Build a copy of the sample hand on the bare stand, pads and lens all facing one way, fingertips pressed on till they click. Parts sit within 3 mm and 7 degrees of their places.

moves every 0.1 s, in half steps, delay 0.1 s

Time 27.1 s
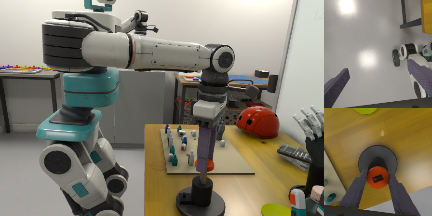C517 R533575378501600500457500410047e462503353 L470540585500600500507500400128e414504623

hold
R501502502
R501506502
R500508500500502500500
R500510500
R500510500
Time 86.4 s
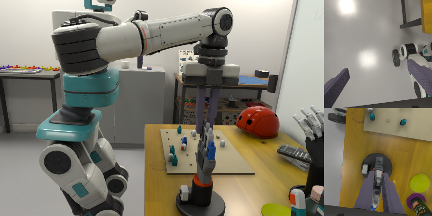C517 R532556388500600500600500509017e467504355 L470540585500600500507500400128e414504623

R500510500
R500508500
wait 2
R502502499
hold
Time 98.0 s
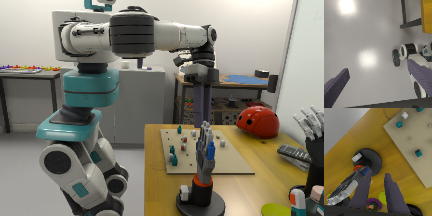C517 R535560408503595470554524581028e488497368 L470540585500600500507500400128e414504623

R515514529509426521500
R515518529509426521500
R515518529510426520500
R515520529511424517500
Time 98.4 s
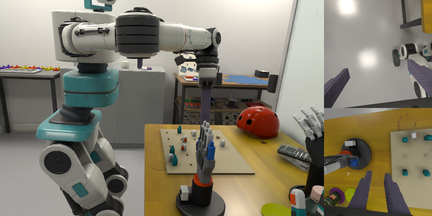C517 R538564414502597477499523597028e491498370 L470540585500600500507500400128e414504623

R514524527509424515500
R515526526508424514500
R515528526510424513500e510506510
R515528526511422511500e509506508
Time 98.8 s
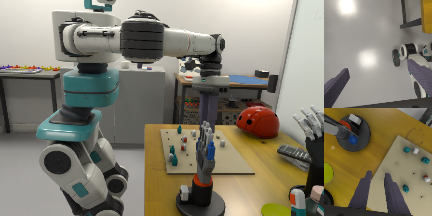C517 R542569420501599485444513582028e493500372 L470540585500600500507500400128e413503623

R514532525510422510500e506512505
R513536523511424507500e506516505
R513538523511424507500e504518505
R512542521511422504500e504518505
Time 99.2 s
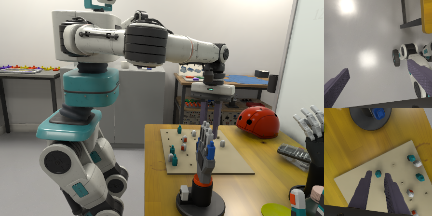C517 R545577425500600493407503537028e495503374 L470540585500600500507500400128e414504623

R510546520510424503500e502516503
R507546512508442501500
R505538509506464501500
R502524503503482500500
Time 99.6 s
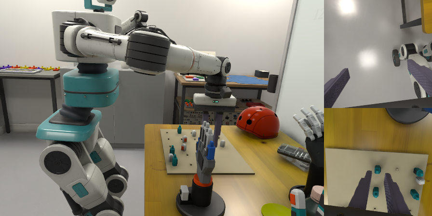C517 R546586428500600500400500495028e495507375 L470540585500600500507500400128e414504623

hold
hold
hold
R499514498500498500500
R499532498
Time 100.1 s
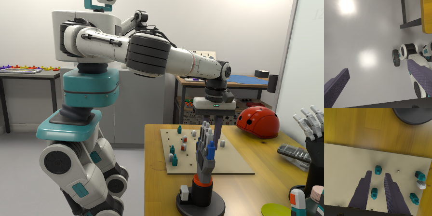C517 R546588429500600500400500492028e495508375 L470540585500600500507500400128e414504623

R500544500500498500500
R500546500
R500540500
R500530500
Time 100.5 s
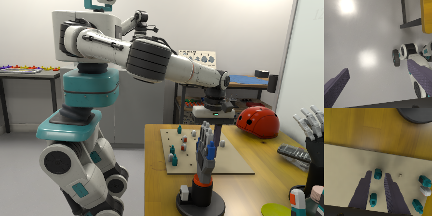C517 R546597428500600500400500490028e496512376 L470540585500600500507500400128e414504623

R500520500
R500512500500500500472
hold
hold
